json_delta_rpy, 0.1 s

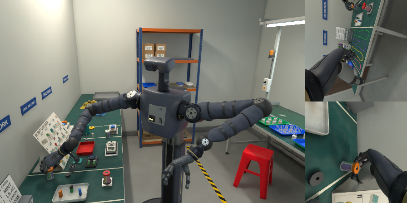R 572 -470 860, -2 -57 -82, 100 -3 0, 34, tips 16 24 124, 21 73 125, 3 74 125, -12 68 121, -28 71 109. L 396 303 1016, 52 21 -83, -37 93 0, 76, tips 15 -1 124, 21 -92 126, 4 -92 126, -13 -93 122, -27 -91 109. Base. Camera 1072 649 1620, -78 -56 -29, -59 81 2

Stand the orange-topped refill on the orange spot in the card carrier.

{"right": {"grip": 0.20}}
